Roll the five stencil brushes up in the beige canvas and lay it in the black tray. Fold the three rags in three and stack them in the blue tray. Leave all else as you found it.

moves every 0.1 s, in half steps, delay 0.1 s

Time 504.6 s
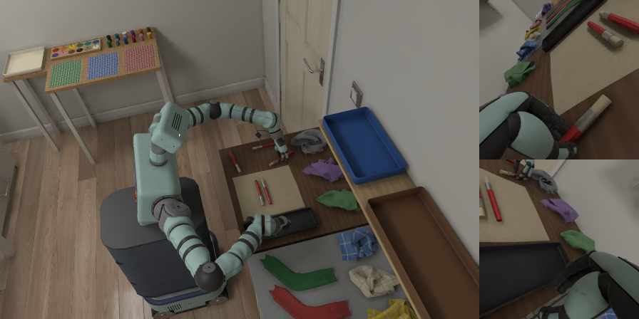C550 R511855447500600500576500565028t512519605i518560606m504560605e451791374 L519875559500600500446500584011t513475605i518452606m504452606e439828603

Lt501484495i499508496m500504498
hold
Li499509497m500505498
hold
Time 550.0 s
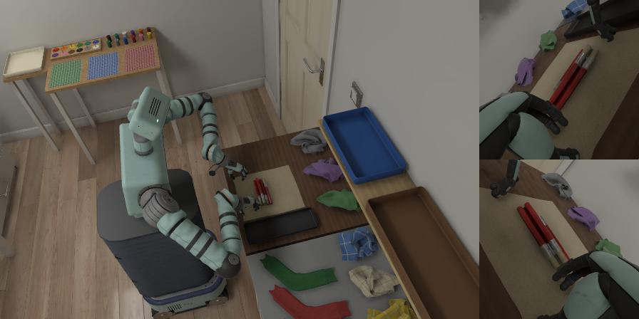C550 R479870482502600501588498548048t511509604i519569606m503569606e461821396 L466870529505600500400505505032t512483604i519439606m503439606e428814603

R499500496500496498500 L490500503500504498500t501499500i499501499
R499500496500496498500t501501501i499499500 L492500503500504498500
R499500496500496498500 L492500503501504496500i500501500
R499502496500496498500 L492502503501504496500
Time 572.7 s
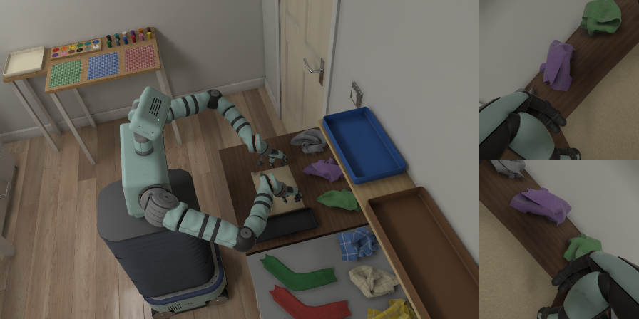C550 R524866491502600501597498524035t513516605i518563605m504563606e474812415 L513866541502600500402502479035t512484604i518436605m503437605e442800591

R460476498507490491500 L464476485498510488500
R460476500507490491500 L464478483498510488500
R462482500507490491500e493498477 L464482483497510490500
R464486501507492491500 L466486485497510490500
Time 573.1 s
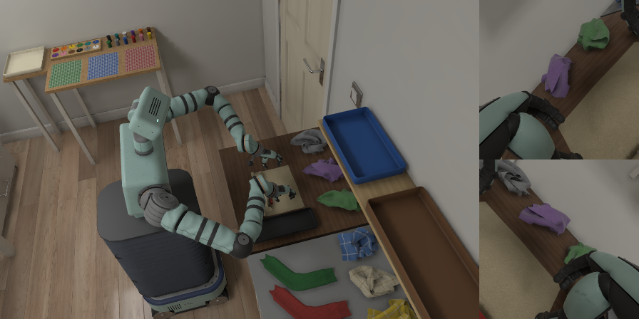C550 R516862491509599507595490530044t513511605i518568605m504568606e472812409 L505862537512599498402511486044t512489604i518432605m503433605e439799596

R464488501507492491500 L468490483496508489500
R464490501507490491500 L470492484497508490500
R463494503507490493500 L468494483497510490500
R465498501507492493500 L468496483497510490500
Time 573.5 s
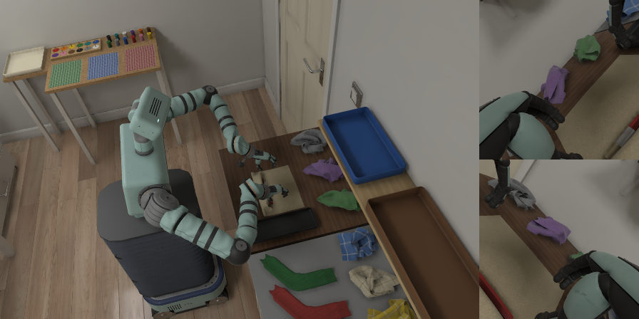C550 R509860492514598513592482536044t513511605i518568605m504568606e470813405 L500861534518598495402518492044t512489604i518432605m503432605e437801599

R467498503507492493500 L472498484497508492500
R467498503507492493500 L472500484497508492500e493510505
R467500503507492493500 L472500482495508491500e493510505
R467502503507490495500 L472500482497508492500
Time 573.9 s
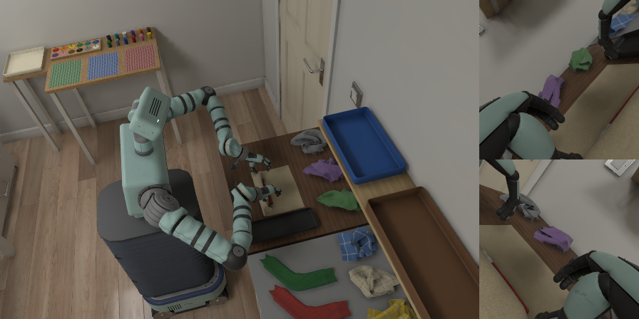C550 R501861493519596520588474540044t513511605i518568605m504568606e467817400 L493861529526596490403526499044t512489604i518432605m503432605e434805601

R467502503507490495500 L472502484497508492500
R467502503507492493500 L472504482497510490500
R469504506507492493500 L472506482497510490500
R471506506507492493500e489510494 L474506482497508492500
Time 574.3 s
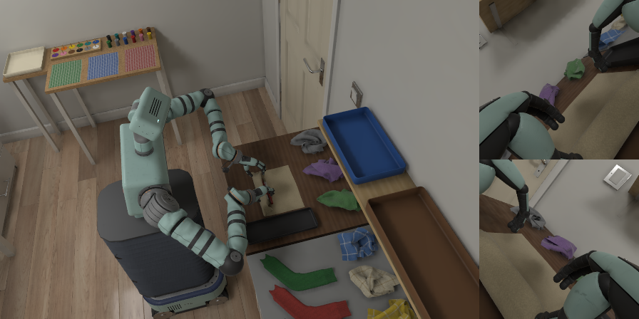C550 R495861494522594525584469544044t513511605i518568605m504568606e464819398 L488862526531594487405532504044t512489604i518432605m503432605e432808602

R471508506507492493500 L476508482497508492500
R473508504505492495500 L478508485497508492500
R481506503503494496500 L485504490
L494500497498502498500
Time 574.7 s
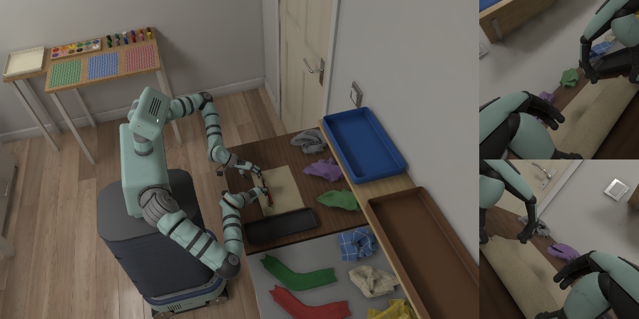C550 R490863495524592530580463548044t513511605i518568605m504568606e461822397 L484864522536592483408538508044t512489604i518432605m503432605e430813602

hold
hold
R504504503 L504506501
R508512503 L510512499
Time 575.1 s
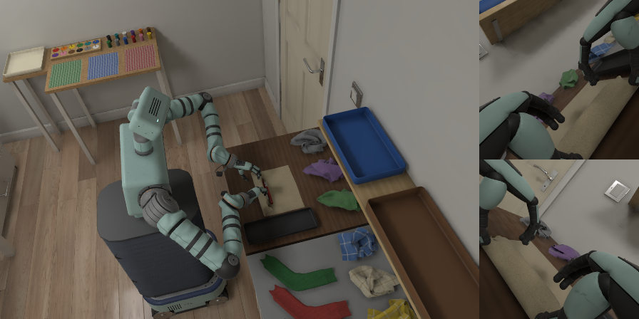C550 R490864495525592531579463548044t513511605i518568605m504568606e461823396 L484864522536591483408538509044t512489604i518432605m503432605e429813602

R510514503 L512514502e507500493
R509510505 L510512501
R509506505 L510506501
R510504503 L508504501
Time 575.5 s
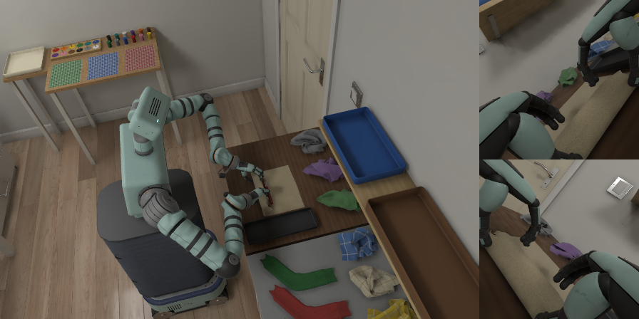C550 R492867497524592531579463548044t513511605i518568605m504568606e461824398 L487868522536592483408538509044t512489604i518432605m503432605e430814601

R510502501 L508500501
R510500503 L510498503
R510498503 L510498503
R510496501 L510498503
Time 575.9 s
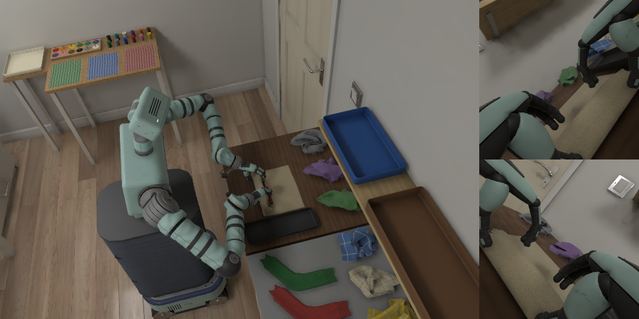C550 R495868497524592531579463548044t513511605i518568605m504568606e461824399 L489868523536592483408538509044t512489604i518432605m503432605e431814600

R508494501 L510494501
R508490503 L508492501
R510488503 L508488503
R510488503 L510486503
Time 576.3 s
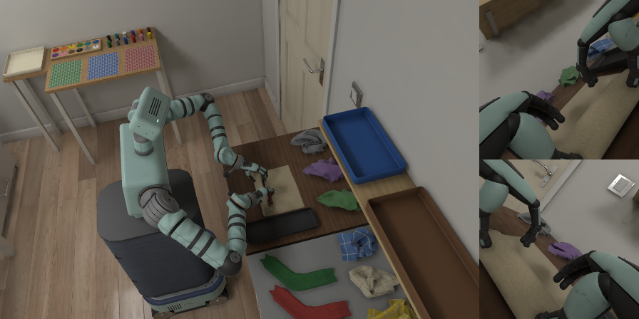C550 R497867498525592531579463548044t513511605i518568605m504568606e462823399 L491868523536592483408538509044t512489604i518432605m503432605e431813600

R510488501 L510488503
R510490501 L510490503
R510492503 L510490501
R510492503 L510492501e509488495
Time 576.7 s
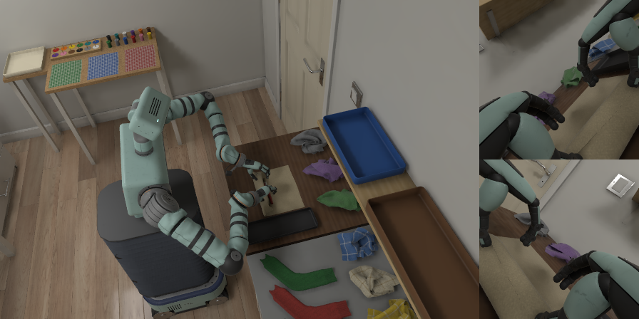C550 R500866498525592531579463548044t513511605i518568605m504568606e464821400 L494866524536592483408538509044t512489604i518432605m503432605e432811600

R510494503 L510494501
R510496501 L510496503
R508498501e507494505 L510498503
R508498503e507494505 L508498501
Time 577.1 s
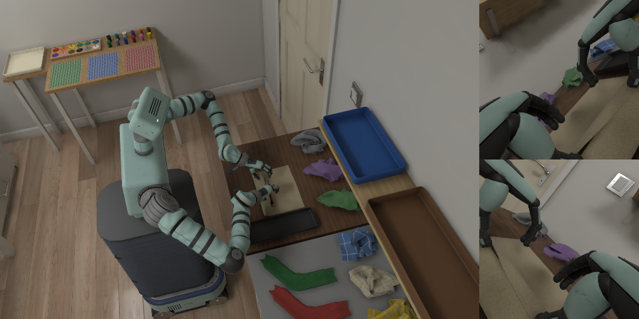C550 R503865499524592531579463548044t513511605i518568605m504568606e465820401 L497865525536592483408538509044t513489604i518432605m503432605e433809600

Re505498505 L504498501
R500496500
hold
hold
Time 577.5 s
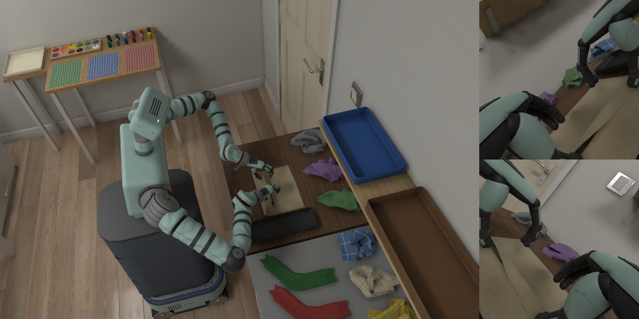C550 R503865499524592531579463548044t513511605i518568605m504568606e465820401 L498866525536592483408538509044t513489604i518432605m503432605e433809600

hold
hold
R504498501 L502498502
R508498503 L508498503
